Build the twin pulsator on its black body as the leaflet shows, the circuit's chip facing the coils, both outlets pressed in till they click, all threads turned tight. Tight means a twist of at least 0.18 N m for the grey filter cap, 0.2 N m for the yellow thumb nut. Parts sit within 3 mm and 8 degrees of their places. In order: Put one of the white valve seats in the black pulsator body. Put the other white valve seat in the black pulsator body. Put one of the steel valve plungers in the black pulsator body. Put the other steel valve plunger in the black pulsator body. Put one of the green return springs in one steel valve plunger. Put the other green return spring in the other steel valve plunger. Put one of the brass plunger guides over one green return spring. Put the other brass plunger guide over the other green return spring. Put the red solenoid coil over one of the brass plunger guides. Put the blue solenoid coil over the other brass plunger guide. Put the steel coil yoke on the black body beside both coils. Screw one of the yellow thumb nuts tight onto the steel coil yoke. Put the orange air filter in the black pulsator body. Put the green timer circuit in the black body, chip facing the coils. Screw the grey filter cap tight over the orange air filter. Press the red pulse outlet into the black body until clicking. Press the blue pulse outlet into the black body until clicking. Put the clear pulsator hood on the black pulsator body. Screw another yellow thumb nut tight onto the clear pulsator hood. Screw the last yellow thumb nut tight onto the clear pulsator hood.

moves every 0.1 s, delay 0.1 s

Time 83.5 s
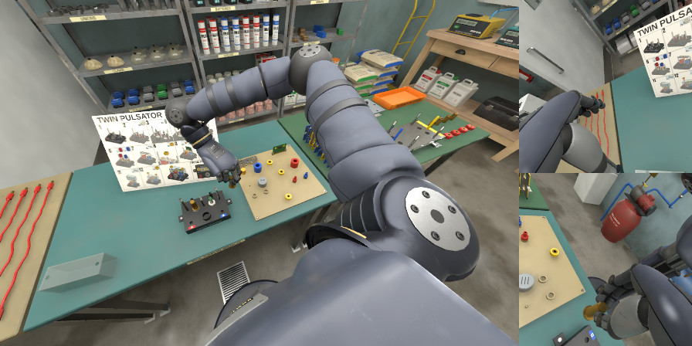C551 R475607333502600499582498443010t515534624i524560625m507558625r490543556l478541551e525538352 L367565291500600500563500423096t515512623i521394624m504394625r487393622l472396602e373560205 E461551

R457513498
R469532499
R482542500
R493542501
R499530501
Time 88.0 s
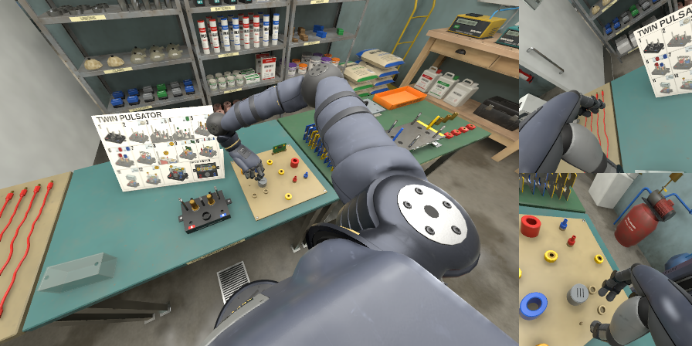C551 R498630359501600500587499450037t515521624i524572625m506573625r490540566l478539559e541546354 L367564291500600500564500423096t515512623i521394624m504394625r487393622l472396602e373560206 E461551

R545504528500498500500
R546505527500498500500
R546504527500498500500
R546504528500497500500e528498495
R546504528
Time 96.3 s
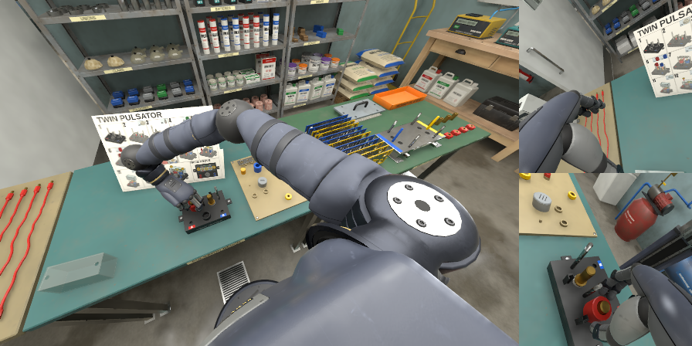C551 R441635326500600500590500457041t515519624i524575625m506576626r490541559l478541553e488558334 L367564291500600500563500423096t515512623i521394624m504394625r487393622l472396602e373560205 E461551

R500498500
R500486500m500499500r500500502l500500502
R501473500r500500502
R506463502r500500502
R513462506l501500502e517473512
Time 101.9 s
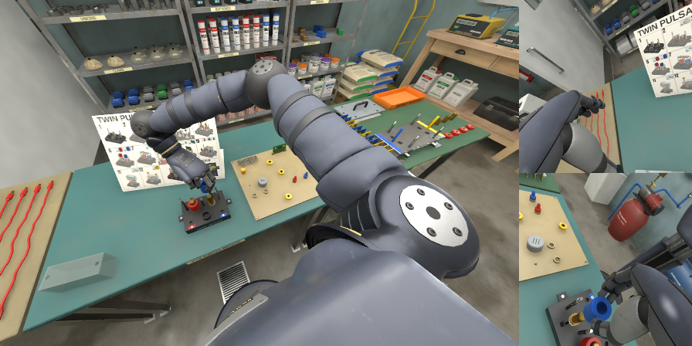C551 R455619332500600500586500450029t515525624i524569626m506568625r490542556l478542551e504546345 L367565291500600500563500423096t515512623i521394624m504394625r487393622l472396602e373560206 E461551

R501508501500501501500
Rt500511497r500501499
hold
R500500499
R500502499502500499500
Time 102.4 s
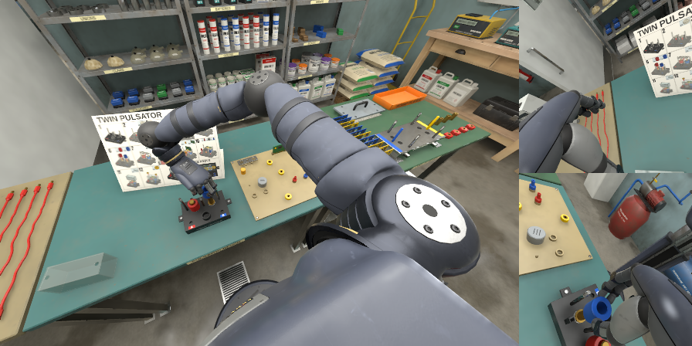C551 R455623332500600500586501449029t515525624i523569626m506568625r490543556l478542551e504547345 L367564291500600500563500423096t515512623i521394624m504394625r487393622l472396602e373560205 E461551

R500504498504500497500
R500506498
R500507498
R500510500501500500500
R500514500e497504498
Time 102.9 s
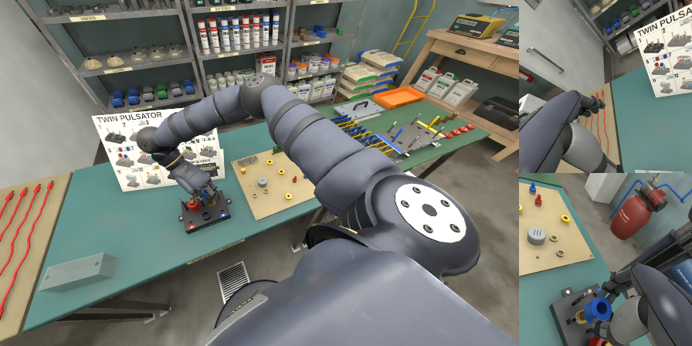C551 R455626332502600504586500449029t515525624i523569626m506568625r490543556l478542551e501549344 L367565291500600500563500423096t515512623i521394624m504394625r487393622l472396602e373560205 E461551

R500515500e496506498
R500515500e497507499
R500515500
R501514500
R501508500
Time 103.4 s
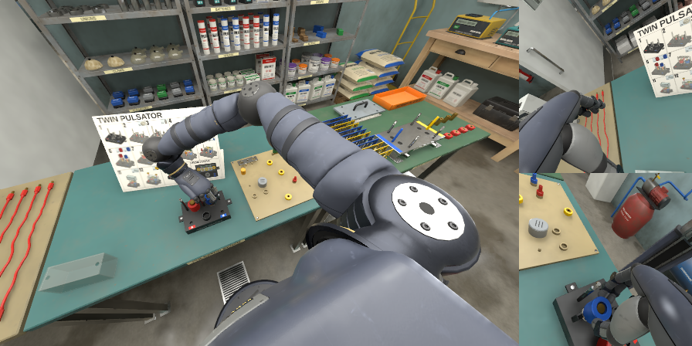C551 R455634332502600505586500449029t515525624i523569626m506568625r490543556l478542551e500553343 L367565291500600500563500423096t515512623i521394624m504394625r487393622l472396602e373560205 E461551

hold
hold
Rt500508499i500495499m500496499
R500500500t500503500i500498500m500499500
Rt500499500i500501500m500501500
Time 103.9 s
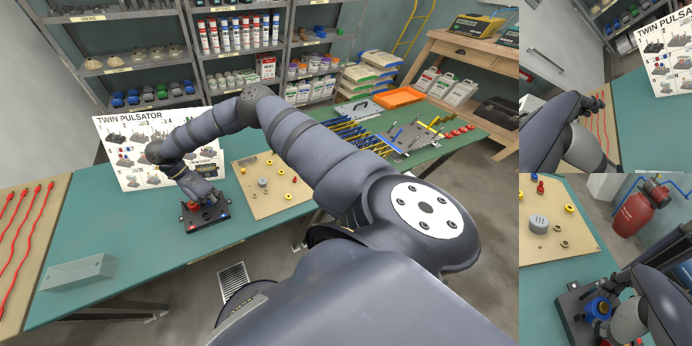C551 R455636332502600505586501449029t514524624i524569626m506568625r490543556l478542551e499554343 L367565291500600500563500423096t515512623i521394624m504394625r487393622l472396602e373560205 E461551

Rt500498500i499503500m500502500
Rt500497500i500504500m500504500
Rt500497500i500504500m500504500
Ri500503500m500504500r500500501
Rm500503500r500499502l500499504
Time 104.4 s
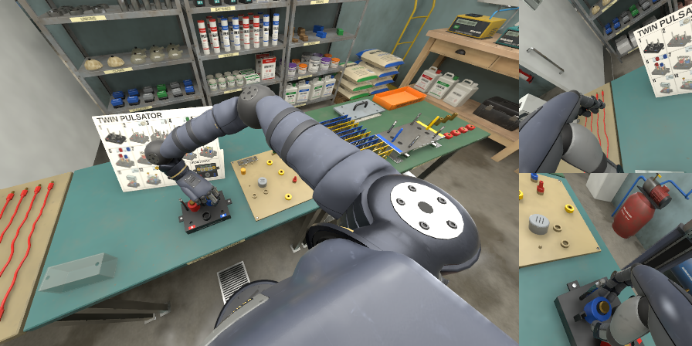C551 R455636332502600505586501449036t514521624i524573626m506572625r490543556l478542551e499554343 L367565291500600500563500423096t515512623i521394624m504394625r487393622l472396602e373560205 E461551

Rt501499500r500498506l500499503
Rr500499504l501498506
R500497500r500497504l501499504
R500486500r500498503l500500503
R500472500500497500500r500499503l500500502
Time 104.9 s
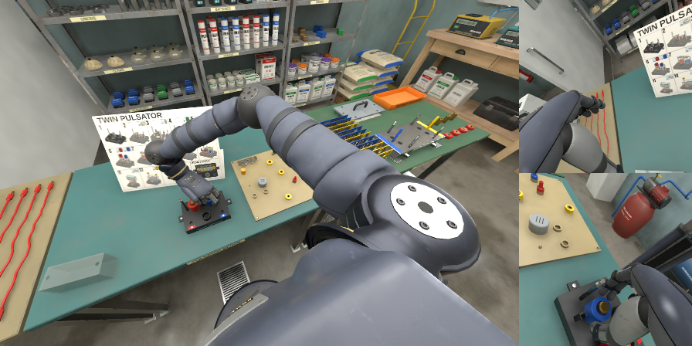C551 R455635332502600505586500449040t515519624i523575626m506575626r490540562l479539557e500552343 L367565291500600500563500423096t515512623i521394624m504394625r487393622l472396602e373560205 E461551

R501459502499487500500
R503452504499477500500r500500502
R505454507500472500500r500501502l501500501
R507462511500469499500e504465496
R509474517499468499500e506467496
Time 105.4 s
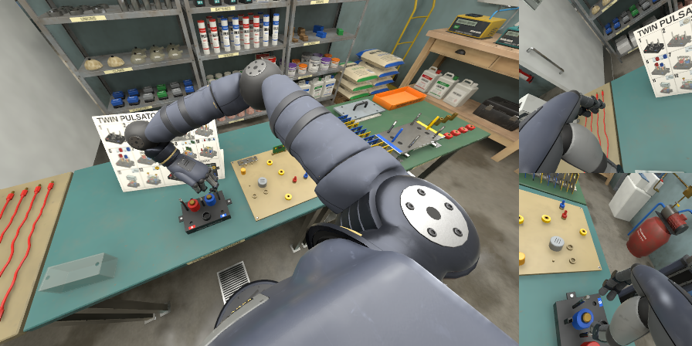C551 R456613334500600504598501481040t515519624i523575626m506575626r490540565l479540559e503537343 L367565291500600500563500423096t515512623i521394624m504394625r487393622l472396602e373560205 E461551

R512485522499468499500e513475500
R515499526500469499500e517488505
R517511530500469499500e522497509
R519521535499470500500e525502511
R521526539499470500500e531509514
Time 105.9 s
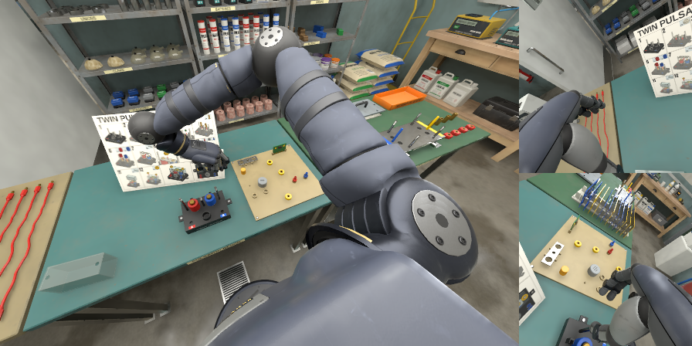C551 R463611348499600503592500539040t515519624i523575626m506575626r490540566l479540560e512530346 L367565291500600500563500423096t515512623i521394624m504394625r487393622l472396602e373560205 E461551

R521526538500470500500e532511513
R519524534500470500500
R517522530500469499500e534511510
R515520526500469499500e538519510
R514519525500469500500e544523509
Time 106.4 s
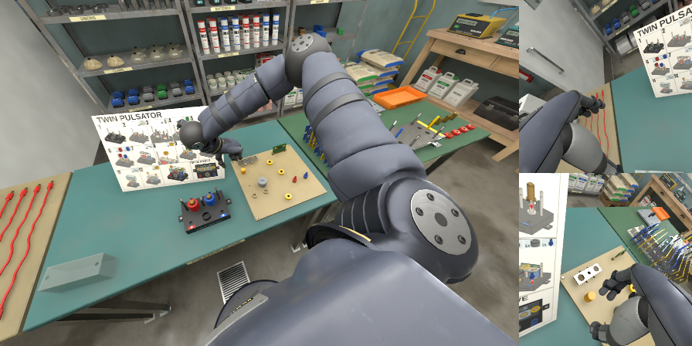C551 R473624366499600501557500582040t515519624i523575626m506575626r490540566l479540560e531537352 L367565291500600500563500423096t515512623i521394624m504394625r487393622l472396602e373560205 E461551

R514518526501468500500e546523506
R515518526501468500500e546521502
R515518526500468500500e543517499
R514518526500468500500e543516496
R513518526500469500500e537517495
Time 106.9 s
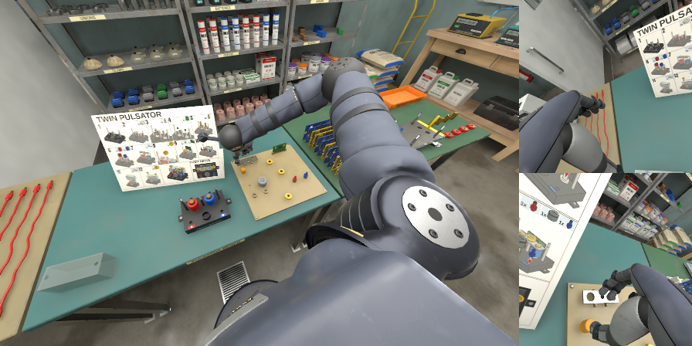C551 R481633380500600500501500600040t515519624i523575626m506575626r490540566l479540560e554547353 L367565291500600500563500423096t515512623i521394624m504394625r487393622l472396602e373560205 E461551

R513521522500471500500
R511519520501474500500
R507513511501484500500e512508497
R502504504
hold
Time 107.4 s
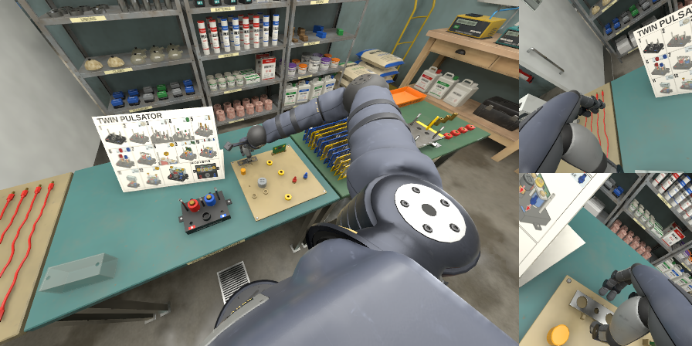C551 R486642389500600501460500592040t515519624i523575626m506575626r490540566l479540560e563552351 L367565291500600500563500423096t515512623i521394624m504394625r487393622l472396602e372560205 E461551

hold
hold
Rt500496501i500505501m500496498
Rt500487502i498515502m499482487
Rt500477501i495524500m499470467
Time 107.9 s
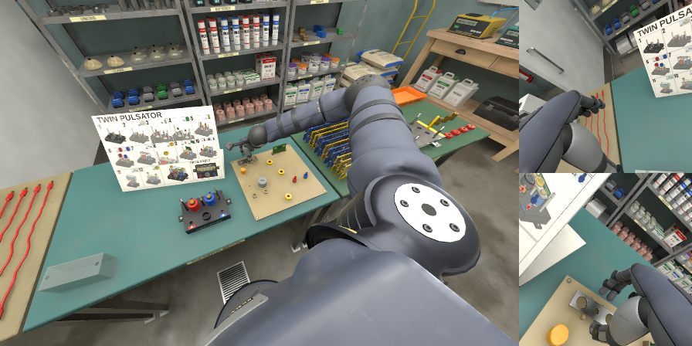C551 R486642389500600501460500592043t515517625i523577626m506572624r490540566l479540560e564552351 L367564291500600500563500423096t515512623i521394624m504394625r487393622l472396602e373560205 E461551

Rt500474498i494525497m500476458
Rt500481497i494516496m501488465
Rm501498481
Rm501500492
Rm500500497
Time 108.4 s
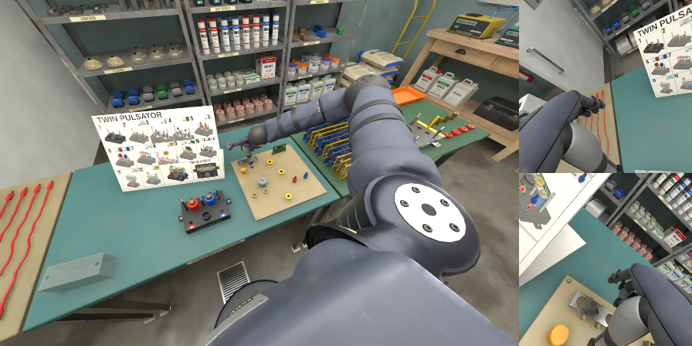C551 R486642389500600501460500592071t515488623i516606624m506544575r490540566l479540560e564552351 L367565291500600500563500423096t515512623i521394624m504394625r487393622l472396602e373560205 E461551

hold
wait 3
R500500500t500506502i499493502
R500501500t500516502i499484502
R500502501i500484501
Rt500511500i500489500
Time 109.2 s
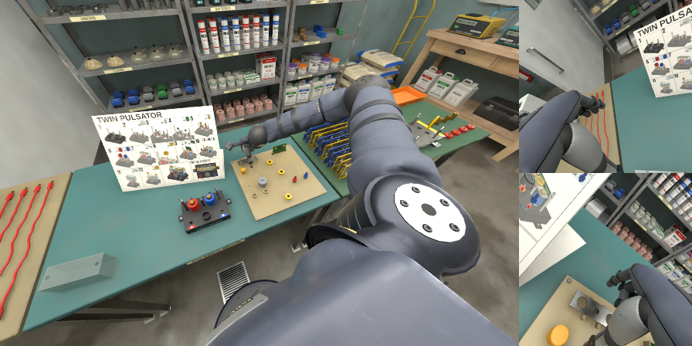C551 R486642390500600501460500592051t515501625i515591626m506544574r490540566l479540560e563552352 L367565291500600500563500423096t515512623i521394624m504394625r487393622l472396602e373560205 E461551

R501501501t500507499i500491499
Rt500509499i500488500
R501501500t500511500i500488500
R501501500t500511500i500495500
R501501501t500509500i500495500
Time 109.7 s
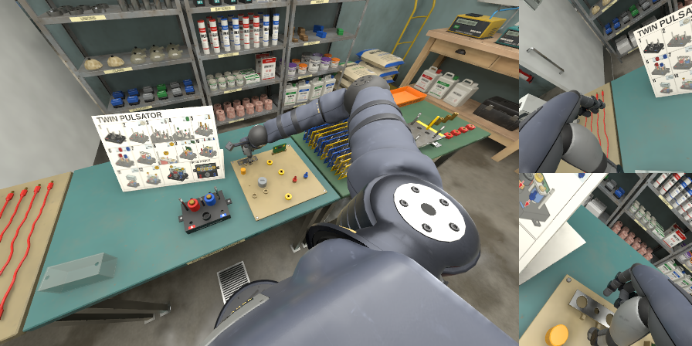C551 R486643390500600501460500592030t515515625i515576625m506544574r490540566l479540560e563552351 L367565291500600500563500423096t515512623i521394624m504394625r487393622l472396602e373560205 E461551

R501502501t500501500i500495500
R500508500t500499500i500497500
R500513500t500501500i500498500
R500511500t500507499i500494499m500500499r500500499l500500499
R500504500t500501500i500498500m500500501r501500500l500499500
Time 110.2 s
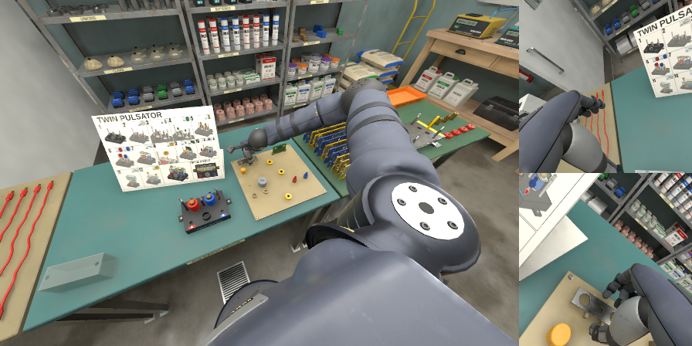C551 R486647390500600500460500592023t515519624i515572625m506544574r490540566l479540559e562554352 L367565291500600500563500423096t515512623i521394624m504394625r487393622l472396602e373560205 E461551

Rt500501500i500501500m500500501r500500501
Rm500500501r500500501
Rt500504500i500496500
Rt500505500i500495500
Rt500505500
Rt500505500i500495500
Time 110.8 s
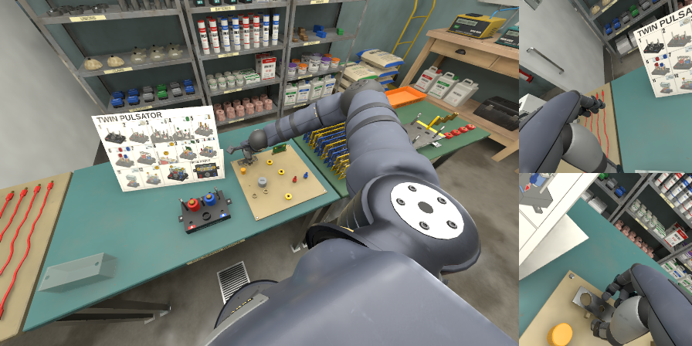C551 R486647390500600501460500592016t515524624i516568625m506543574r490540566l479539560e562554352 L367565291500600500563500423096t515512623i521394624m504394625r487393622l472396602e373560205 E461551

Rt500504500i500495500
Rt500504500i500495500
Rt500504499i500495499m500500499r500500499
Rt501510497i501491497m500500497r500500497l500501498
R500498500t501515496i502486495l501500497
R500488499t501514496i502487496m500500497r500500497l501501497
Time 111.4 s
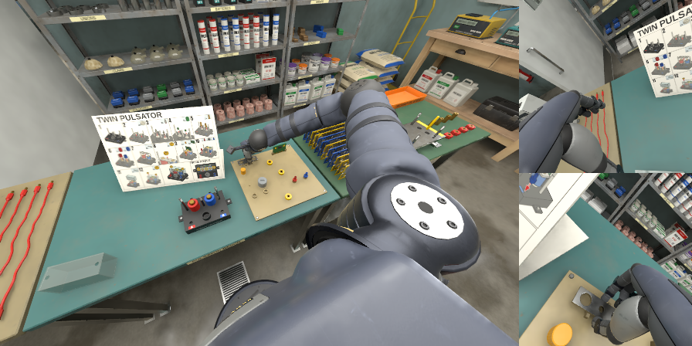C551 R486647390500600501460500592012t515527624i515565625m506544572r490540564l479539558e562554352 L367565291500600500563500423096t515512623i521394624m504394625r487393622l472396602e373560205 E461551

R498475497t501515496i502486496m500500497r500500497l501501497
R492466487m500500497r500500497
R485465476m500500497r500500497l500500498
R478472466m500500497r500500497l500500498
R474481461e483491504
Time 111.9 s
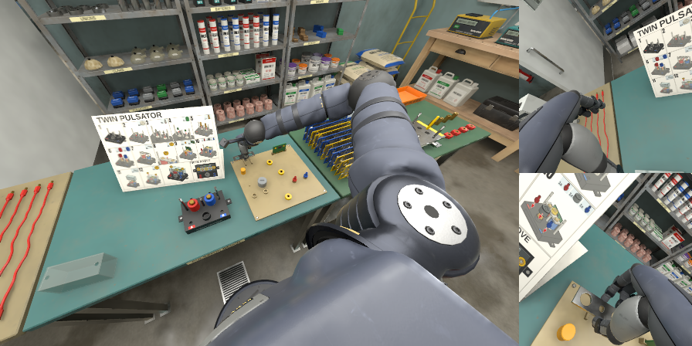C551 R482633383500600501461499592012t515527624i515565625m506544568r490540560l479540554e565550351 L367564291500600500563500423096t515512623i521394624m504394625r487393622l472396602e372560205 E461551

R472486458m500500497r500501497l500501498e476492506
R472487458e472495505 Le500498498
R472487457m500500497l500501498e470494505
R474488457m500501498r499501499e469495504
R472485458e465493503
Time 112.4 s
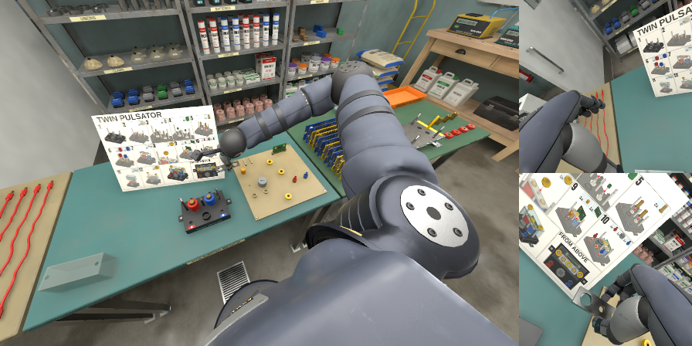C551 R466625358500600501460499592012t515527624i515565625m506544564r490541557l478541551e549545354 L367565291500600500563500423096t515512623i521394624m504394625r487393622l472396602e373559205 E461551

R473487458e461495501
R473487458m500501499r500502499e459495499
R473488458e456495496
R473494459
R476502462
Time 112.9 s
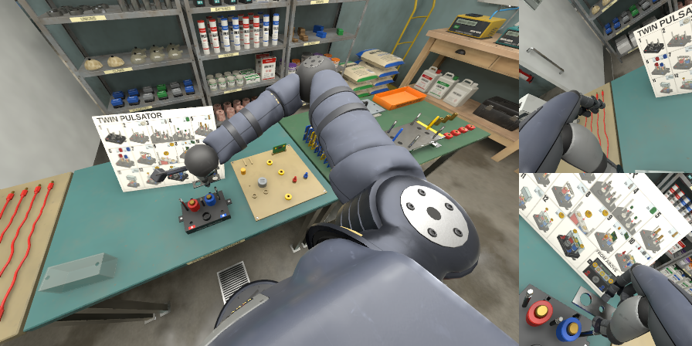C551 R452619336500600501460499592013t515527624i515565625m506545562r490543556l478541551e526543353 L367565291500600500563500423096t515512623i521394624m504394625r487393622l472396602e373560205 E461551

R485517476
R495527491
R500521500
hold
hold
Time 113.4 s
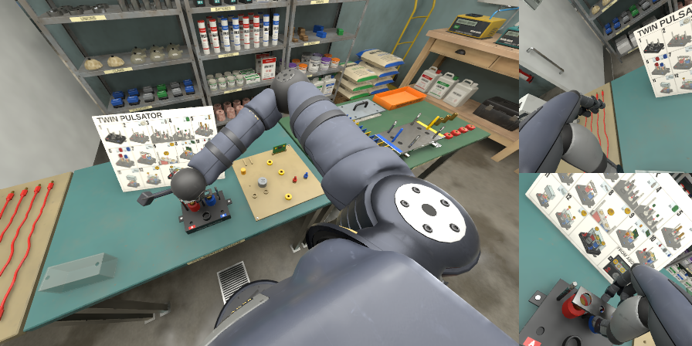C551 R448628329500600501460500592013t515527624i515565625m506545562r490543556l478541551e518549351 L367565291500600500563500423096t515512623i521394624m504394625r487393622l472396602e373560205 E461551

hold
hold
hold
R502502501502500502500
R502504501504500503500
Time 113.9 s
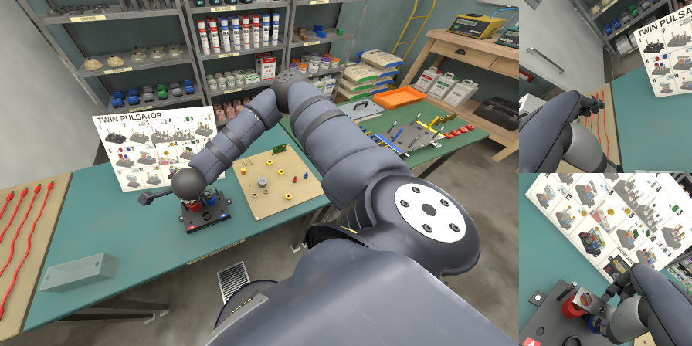C551 R448628330499600502460498592013t515527624i515565625m506545562r490543556l478541551e518549351 L367565291500600500563500423096t515512623i521394624m504394625r487393622l472396602e373560205 E461551

R502507500504500502500
R500508499
R500511500
R500514500
R500510500
